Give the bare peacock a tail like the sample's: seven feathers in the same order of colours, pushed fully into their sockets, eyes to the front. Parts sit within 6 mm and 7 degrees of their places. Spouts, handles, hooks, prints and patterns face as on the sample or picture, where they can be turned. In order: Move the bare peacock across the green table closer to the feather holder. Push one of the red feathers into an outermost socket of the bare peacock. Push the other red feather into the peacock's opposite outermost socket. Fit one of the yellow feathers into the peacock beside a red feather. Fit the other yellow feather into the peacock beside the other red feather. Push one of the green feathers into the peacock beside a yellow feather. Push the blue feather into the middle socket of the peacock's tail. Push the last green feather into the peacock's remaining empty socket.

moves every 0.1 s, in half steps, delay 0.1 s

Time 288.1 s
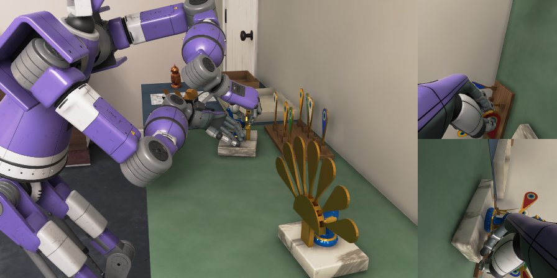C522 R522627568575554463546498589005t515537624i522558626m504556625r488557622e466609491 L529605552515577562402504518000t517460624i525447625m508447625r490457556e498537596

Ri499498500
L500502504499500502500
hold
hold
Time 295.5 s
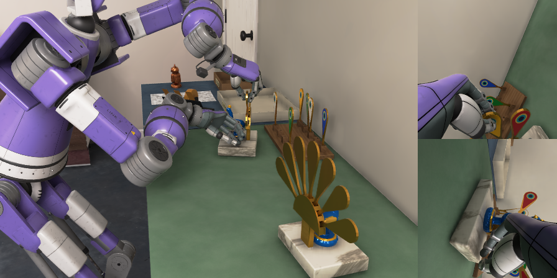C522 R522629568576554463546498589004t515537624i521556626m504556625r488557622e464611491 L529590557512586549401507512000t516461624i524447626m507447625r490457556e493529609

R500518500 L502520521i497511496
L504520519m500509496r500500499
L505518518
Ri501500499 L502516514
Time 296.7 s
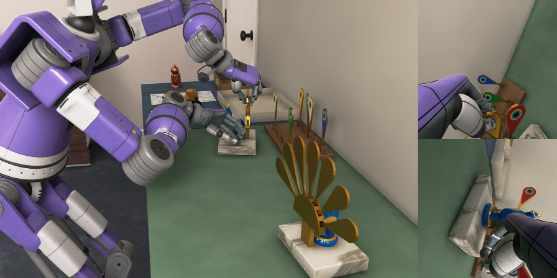C522 R522627568575554463546498589003t515537624i522555624m504556625r488557622e466609491 L530594560512586549401507512000t516461624i524447626m507447625r490457555e493531612

hold
L501498498499500502500t502477490i497512495m499510495
R503510508500494500500 L502494505494498504500t503475489i497513494m499511494
R508524517500490500500 L504490511488496503500t503474488
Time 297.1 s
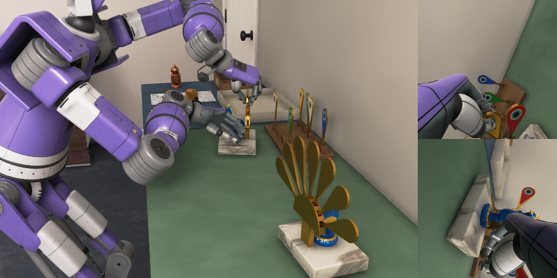C522 R522626568575554463545498589004t515537624i521556626m504556625r488557622e466609491 L530594560511586549401506512000t515461624i524447626m507447625r490457555e493531613

R508536512 L504492511
R502538505 L502498505
R498532499 L502506505m497512493
R498530495i501504501 L503512508
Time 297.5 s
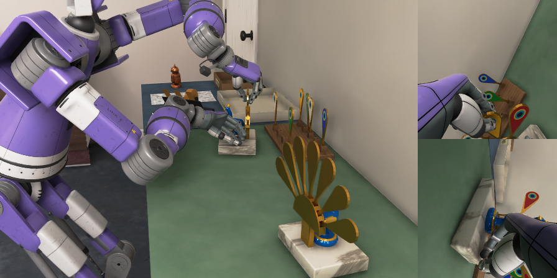C522 R523630571578553467541496591003t515537624i520553624m504556625r488557622e465610492 L530593562510589545401506510000t516461624i525448626m508447625r490457555e492532616

Ri501504501 L504514511499500502500
Ri502504501 L504512511m501510495
L504510511
R504524491
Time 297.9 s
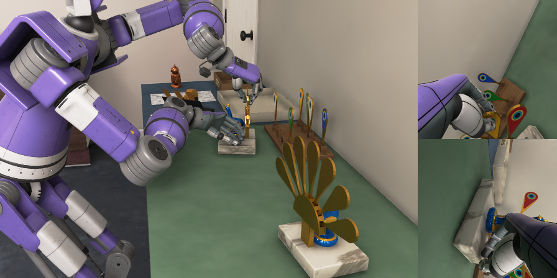C522 R523630572579553467541495591005t515537624i519557625m504556625r488557622e465610492 L530594563510589544401506511000t515461624i525448626m505447625r490457555e492532617

R505502489i503501501 L502504501
R505482489 L502498495m498511494
R506480492i503497500
R502484496499500502500i501497500
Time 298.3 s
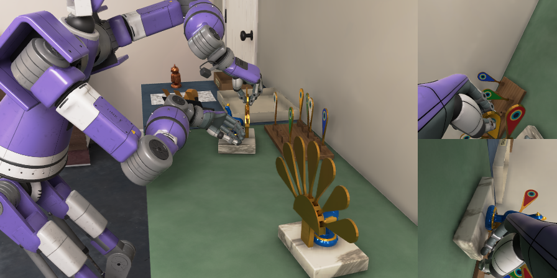C522 R523628571577554466542498591005t515537624i522559626m504556625r488557622e466609491 L531594563509589545401505510000t515461624i525448626m507447625r490457555e492532617

Ri499498499
hold
hold
hold
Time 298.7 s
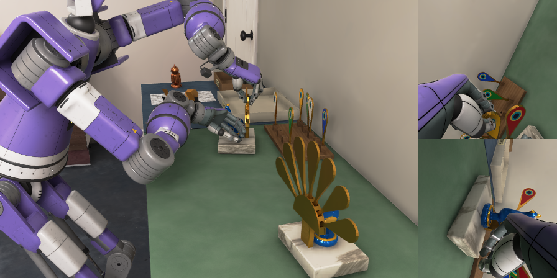C522 R523627570577554466541498591004t515537624i521556625m504556625r488557622e466609491 L531594563509589545401505510000t515461624i525448626m506447625r490457555e492532617

L500496504492500499500
L501494513487498499500e486496531
L500498515i495514494m499510495
L501506513496498500500
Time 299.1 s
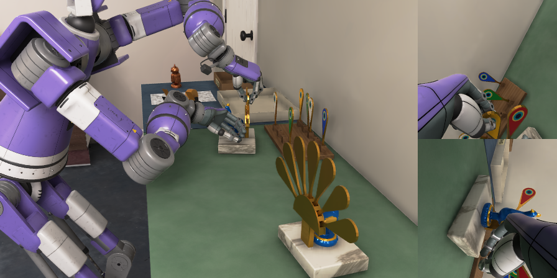C522 R523627570577554466542498591004t515537624i521556625m504556625r488557622e466609491 L531593565510591540401506509000t515461624i524447626m506447625r490457555e490532621

L500510509
Li497516493
L500504504
L500502500
hold
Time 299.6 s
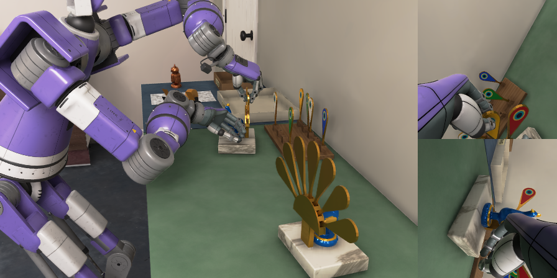C522 R523627570577554466542498591004t515537624i521556625m504556625r488557622e466609491 L531593565509591539401506509000t515460624i522447626m504447625r490457555e490532621

hold
hold
R494486504e507494503 L501502503t501487495i499508497m501505498
R483468508e512490508 L501504503t500501500i500501500m500501500
R469446506 L501502503i500499500m500499500
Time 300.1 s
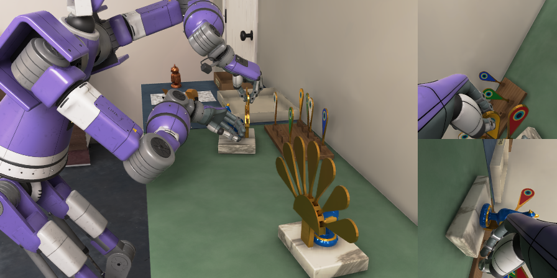C522 R522624571577555466541498591004t515537624i521556625m504556625r488557622e467608492 L531594565509591539401506509000t515462624i523446626m505447625r490457555e490532621

R456436496497502503500 L500498500t500501500i499498500m499498500
R446452465486502516500 L497482492t500501500i499497500m499497500
R438478437477502527500 L499462482t500502500i499497500m499497500
R431492428482494527500 L508440482t500508500i500491499m500492500r500501504
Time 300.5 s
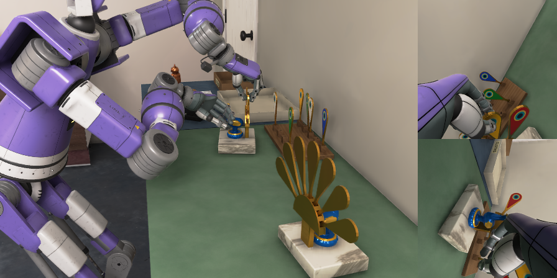C522 R511615565571559461542509591004t515537624i521556625m504556625r488557622e469606491 L531590564509591539401506509005t515464624i522443626m504444625r490457555e490531620

R430496440491488520500 L521432496500498500500t500508500i501491499m502491500r500503506e490466493
R442496459497488512500 L546442538502494501500r500503507e483478519
R457498474 L570462575502492501500i501497500m502496500r500501506e479498543
R477500488 L583492598499492502500i501499500r500500505e478516554
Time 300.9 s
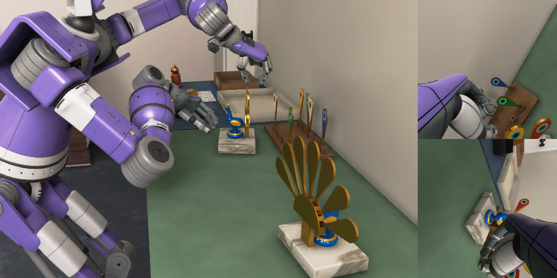C522 R499614555569564465534516593004t515537624i521556625m504556625r488557622e466608484 L539579569507591540400506505021t515471624i523435625m506436625r490460563e487527623

L584514601499494502500e482520546
L583526598500494500500
L583530598501492498500
L582534600500492500500
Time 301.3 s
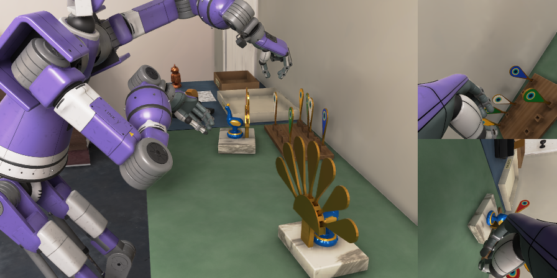C522 R498614555568564464534516593004t515537624i521556625m504556625r488557622e466608483 L556582590504591540400504500022t515472624i524435625m506435625r490460566e484532631

L583534598500494500500
L585534599500494500500e505526502
L583532598501492498500e513522490
L578532591501492498500
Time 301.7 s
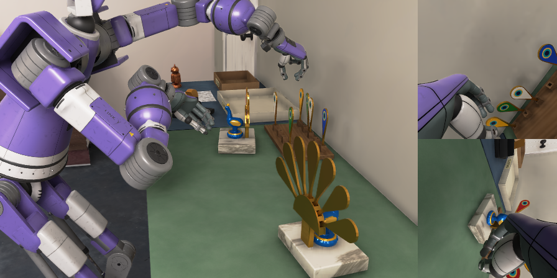C522 R498614555568564464534516593004t515537624i521556625m504556625r488557622e466608483 L573589610501592540400503495022t515472624i524434625m506435625r490460566e486538632

L569534581501494498500
L543540550
L520542524501498498500
L505530502
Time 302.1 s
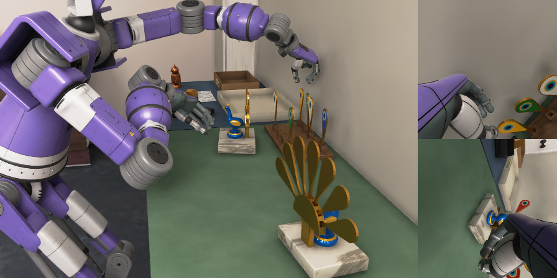C522 R498614555568564464534516593004t515537624i521556625m504556625r488557622e466608483 L582597622500591541400504492021t515472624i524434625m506437625r490460566e489544629

Lm500498501
Lm500497501
hold
L501504498t500497500i500502500m500501500
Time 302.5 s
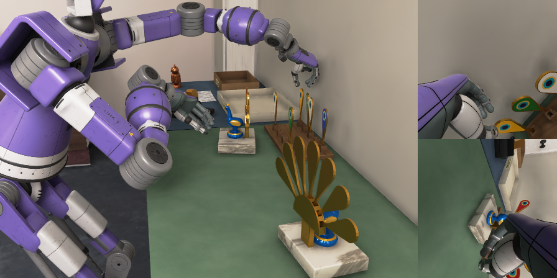C522 R498614555568564464534516593004t515537624i521556625m504556625r488557622e466608483 L582598622501591541400505491021t515472624i524434625m506437625r490460566e489544629

L500514500t500495500i500505500m500504500
L500526500
L499534502500500500500t500496500i500505500m500504500
L498534504t500496500i500505500m500505500
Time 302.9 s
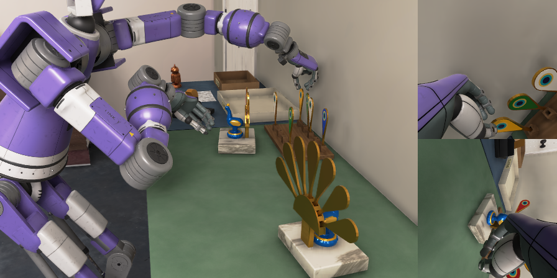C522 R498614555568564464534516593004t515537624i521556625m504556625r488557622e466608483 L582602623501591541400504491012t515467624i524439625m506440625r490460566e489546629

L498532505t500496500i500505500
L500526504t500496500i500505500m500505500e501506498
L501516503t500496500i500505500m500505500
Lt500496500i500505500m500505500
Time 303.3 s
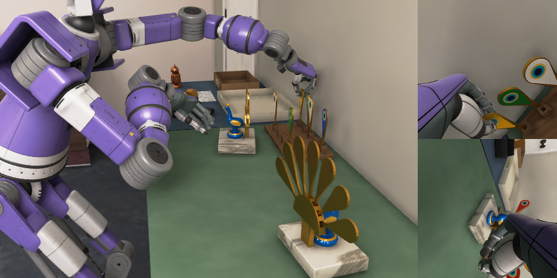C522 R498614555568564464534516593004t515537624i521556625m504556625r488557622e466608483 L582607624501591541400505491003t515463624i524445626m506446625r490460566e489548629

Lt500498499i500501499m500500499
Lt501494498i499502499m500501499r500500499
L500500500t501489496i499503498m500503498r500500497
L500482500t501489496i499505498m500504498
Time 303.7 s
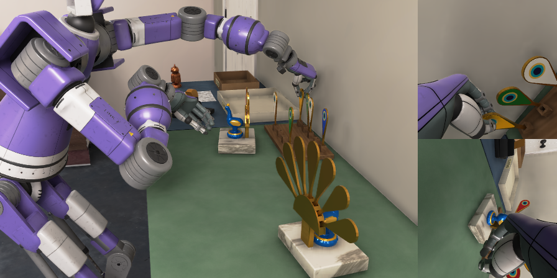C522 R498614555568564464534516593004t515537624i521556625m504556625r488557622e466608483 L582607624501591541400505491001t515462624i524446625m506446625r490460565e489548629

L500462500i499506498m500505498r500500497
L498444499m500506497r500500497
L494436499496500500500t501490497
L486418502487502499500r500500497
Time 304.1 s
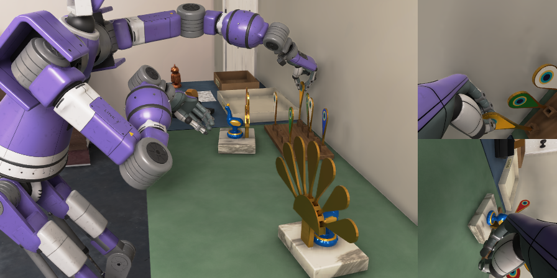C522 R498614555568564464534516593004t515537624i521556625m504556625r488557622e466608483 L582597623501592540400505491000t515461624i524446625m507447625r490460561e488544631

L476406505477506498500e465462539
L467390505468508499500r500499497e457460547
L456392505463508499500e449468552
L431418507460508497500e434488569
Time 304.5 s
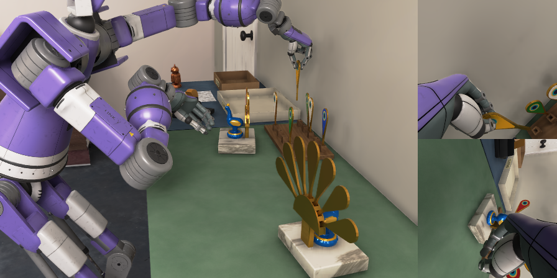C522 R498614555568564464534516593004t515537624i521556625m504556625r488557622e466608483 L575577623504598521400505495000t515461624i524446625m507447625r490459558e479537640

L404448510457510498500r500499498e411510587
L383480512458510501500e397528590
L380500510460508502500e390536580
L390524506464508502500t502489496r500498499
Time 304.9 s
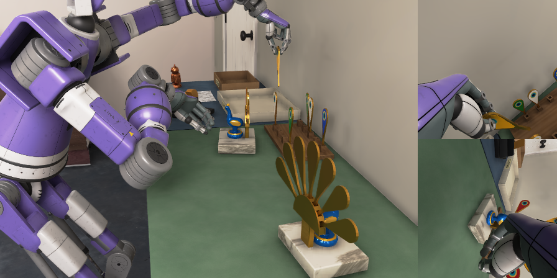C522 R498614555568564464534516593004t515537624i521556625m504556625r488557622e466608483 L554571624505600492400505500000t515461624i524446625m507447625r490458556e460541657

L405542502466508502500
L427560496468508503500
L446570493472506503500
L462562492481504503500
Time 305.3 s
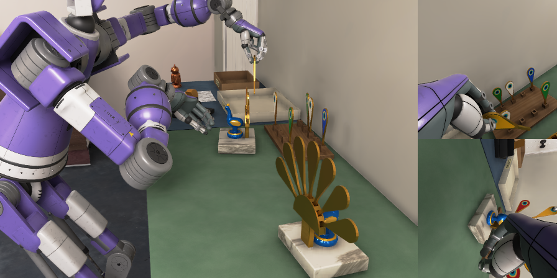C522 R498614555568564464534516593004t515537624i521556625m504556625r488557622e466608483 L538581623504596471400505504000t516461624i524446625m507447625r490456555e443550665

L472546494488502501500
L486524496
L494510499497500501500
hold
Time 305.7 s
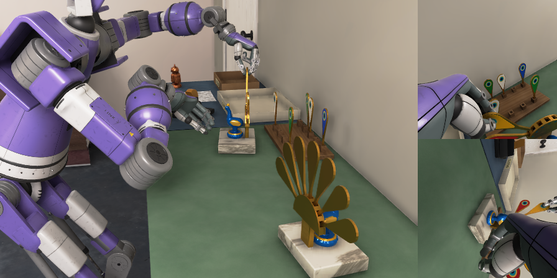C522 R498614555568564464534516593004t515537624i521556625m504556625r488557622e466608483 L534587622503594466400505505000t516461624i524446625m507447625r490456555e439552666

L500500500
hold
L501504498497502497500
L500506496497504492500
L498508495496504494500
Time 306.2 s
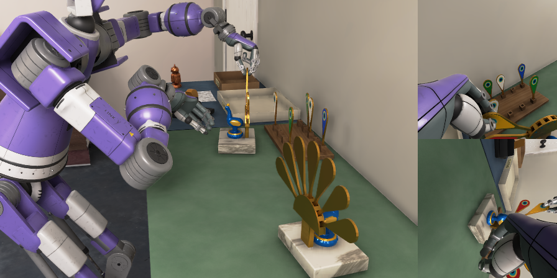C522 R498614555568564464534516593004t515537624i521556625m504556625r488557622e466608483 L534588621505593464400508506000t516461624i524446625m507447625r490456555e438553666

L499508493499502497500
L500510491
L500510489
hold
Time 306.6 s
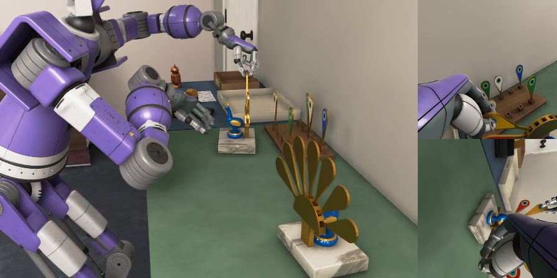C522 R498614555568564464534516593004t515537624i521556625m504556625r488557622e466608483 L534590620506593464401509507000t516461624i524446625m507447625r490456555e438553666

L499502497
hold
hold
L500506496t502488496i498506498m499507497r500501501
L500510491t503481492i498509496m498509495
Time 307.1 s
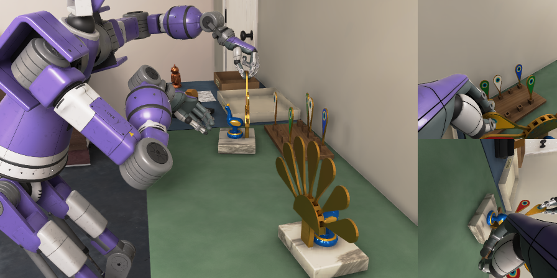C522 R498614555568564464534516593004t515537624i521556625m504556625r488557622e466608483 L534590619506593464401509507000t516461624i524446625m507447625r490456555e438553666

L498516484i498510496m498510495
L498522479t504480492i498510496
R501500498 L498522479
L498518484
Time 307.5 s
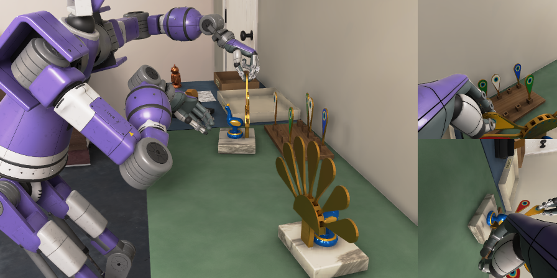C522 R498614555568564464534516593004t515537624i521556625m504556625r488557622e466608483 L534592617506593464401509507000t515461624i524447625m505447624r490457556e438553666

L499514487
L499512488
L500510491
hold
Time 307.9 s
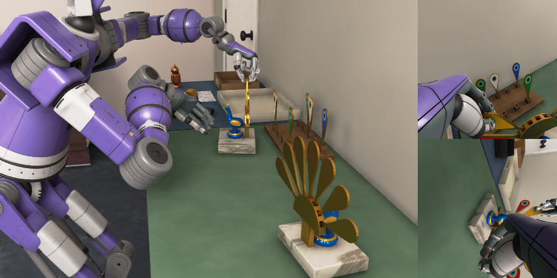C522 R498614555568564464534516593004t515537624i521556625m504556625r488557622e466608483 L534593616506593464401509507000t515461624i524447625m505447624r490457556e439553666

L499506497
L500502500
L500502500
hold
hold
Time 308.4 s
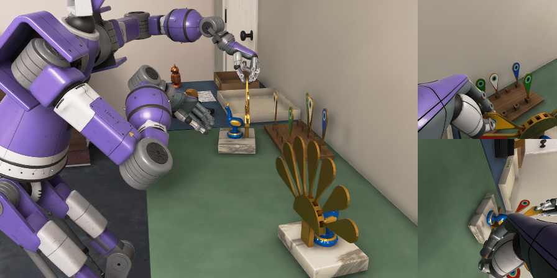C522 R498614555568564464534516593004t515537624i521556625m504556625r488557622e466608483 L534593616506593464401509507000t515462624i524447625m505447625r490457556e439553666

Lt502490497i499505498m500505498
L499504497t499500500i500501500m500501500
Lt500501500i500499500m500499500
L500498500t500501500i500498500m500498500
L499484506t501502500i500497500m500497500
L502466516t501502500i500497500m500497500
L504444519503498499500t500509500i500490500m500491500r500501504
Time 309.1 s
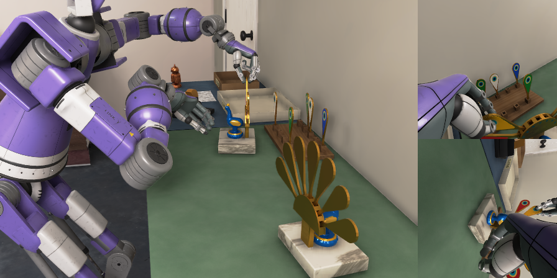C522 R498614555568564464534516593004t515537624i521556625m504556625r488557622e466608483 L534590617506593464401509507005t515464624i524444625m505444625r490457556e438553666

L511434509506496501500t500508500m501491500r500501505
L529440469513494501500t500506500r500501505
L548462427517492501500r500501505e580464472
L557492401520490500500r500501505e597460460
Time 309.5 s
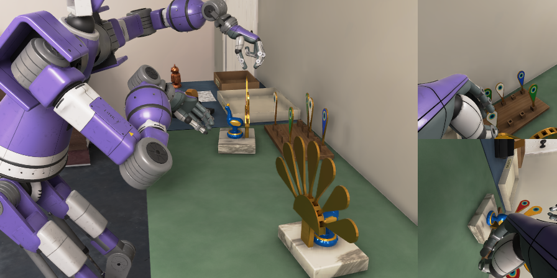C522 R498614555568564464534516593004t515537624i521556625m504556625r488557622e466608483 L539579613506595471400508504022t515471624i524435625m506435625r490459562e447549664

L561514393520488500500r500501504e607460447
L557534396519488502500e607470436
L558534399519490502500e602474427
L559540397519490502500e605480411
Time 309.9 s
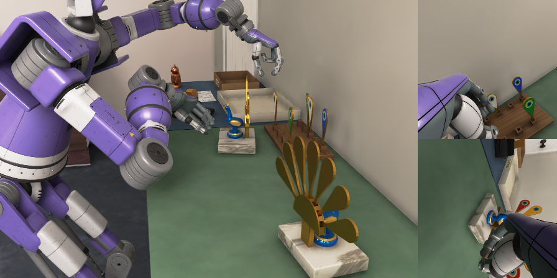C522 R498614555568564464534516593004t515537624i521556625m504556625r488557622e466608483 L551584592507599485400506497022t515472624i524435625m506435625r490460566e469542651

L558542399519490502500e599486402
L552540407517490501500e584488400
L544540421515490500500
L525542454511494500500
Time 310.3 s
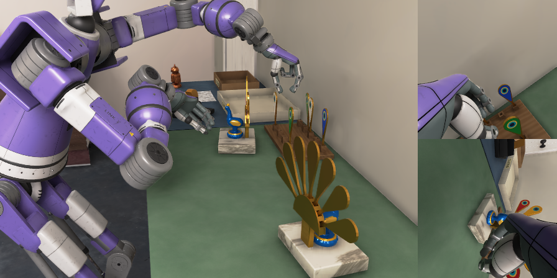C522 R498614555568564464534516593004t515537624i521556625m504556625r488557622e466608483 L562592573506600498401506491022t515472624i524435625m506435625r490460566e487539631

L510540483506496501500
L502526501
L499510502
hold
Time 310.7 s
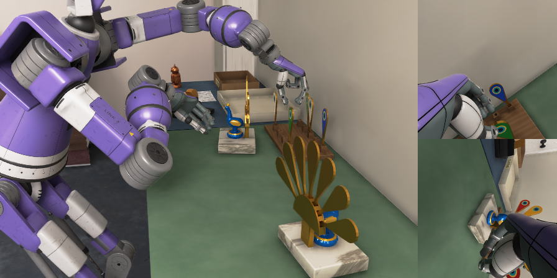C522 R498614555568564464534516593004t515537624i521556625m504556625r488557622e466608483 L564598571506600501401506489022t515472624i524435625m506435625r490460566e489541627

hold
L500512500t500498500i500503500m501502500
L500524500t500495500i500505500m501504500
L500534500i500505500m500504500
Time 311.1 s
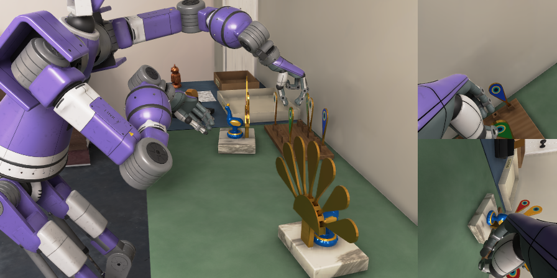C522 R498614555568564464534516593004t515537624i521556625m504556625r488557622e466608483 L564600571506600501401506489018t515470624i524437626m507437625r490460566e489543627

L502534501t500496500i500506500m500505500
L502532501t500496500i500506500m500505500
L501526498i500506500m500505500
L501516498t500496500i500506500m500505500
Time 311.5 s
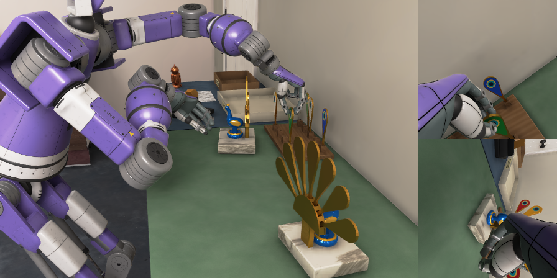C522 R498614555568564464534516593004t515537624i521556625m504556625r488557622e466608483 L564607571506600501401506489007t515465624i524444626m507443625r490460566e490546627

L500506500t500496500i499506500m500505500
Lt500496500m500505500
Lt500499500i499502499m500500499
Lt500494498i499503498m499501499r500500499
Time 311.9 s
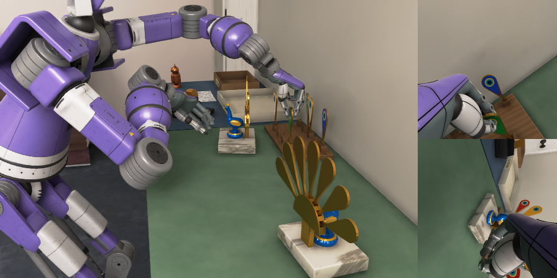C522 R498614555568564464534516593004t515537624i521556625m504556625r488557622e466608483 L564607571506600501401506489002t515464625i524448626m507447626r490460566e490546627

L500500500t501489496i499505498m499503498r500500497
L500496500t501488496i499505498m499505498
L500480500i499507498m500506497r500500497e497484501
L500464500r500500497e498478499
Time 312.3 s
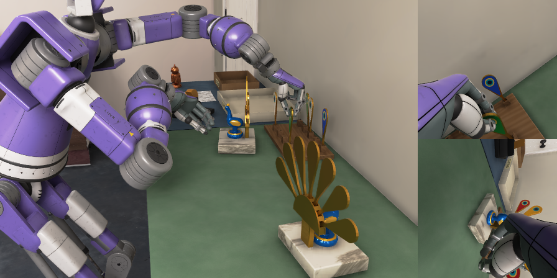C522 R498614555568564464534516593004t515537624i521556625m504556625r488557622e466608483 L564606571506600501401506489000t515462624i524448626m506446625r490460563e490545627

L496450498502502501500e495472502
L491438500504502502500r500500497
L478422499508504501500
L461418500517508501500r500499497
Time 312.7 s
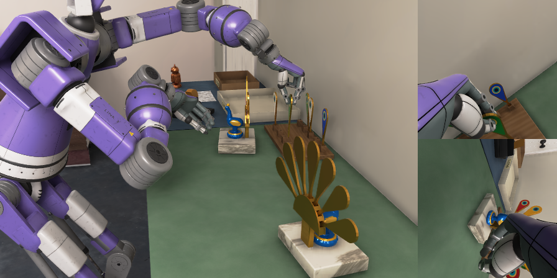C522 R498614555568564464534516593004t515537624i521556625m504556625r488557622e466608483 L562594571505600503401505491000t515462624i525449626m506446625r490460559e488539628

L437414498523510502500e482446505
L420422497525512502500e477442507
L403430496527512503500t502489496r500499498
L396442498528512501500
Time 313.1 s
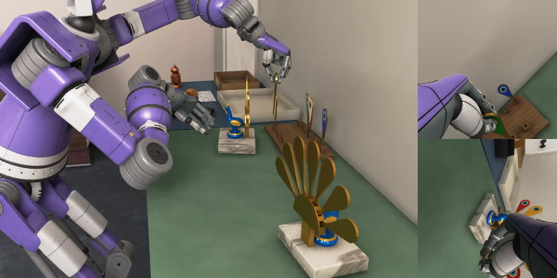C522 R498614555568564464534516593004t515537624i521556625m504556625r488557622e466608483 L547577571505598520400506500000t515462624i525449626m506446625r490459557e484528629

L406468500528512501500
L427496502526512501500
L460522506519508502500e498494499
L486532507e502500496
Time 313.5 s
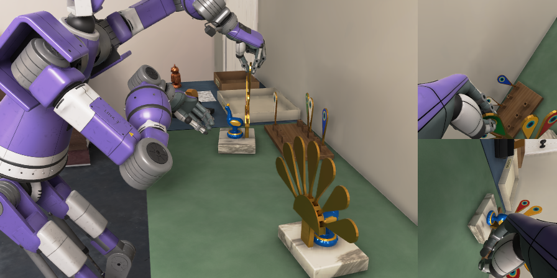C522 R498614555568564464534516593004t515537624i521556625m504556625r488557622e466608483 L531575573508593536401505508000t515462624i525449626m506446625r490458556e482524630

L498526505504500502500
hold
L500502500
hold
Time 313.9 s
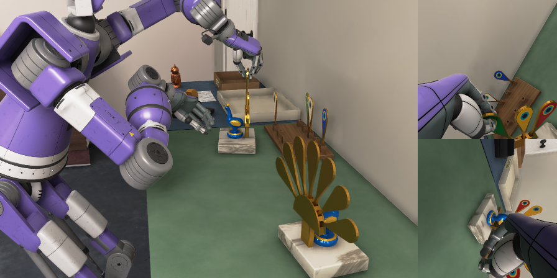C522 R498614555568564464534516593004t515537624i521556625m504556625r488557622e466608483 L531578573508593537400505509000t515462624i525449626m506446625r490458556e482524630

hold
L502506501498492495500
L502510501498484490500
L501512503500486491500
L499512502500494496500
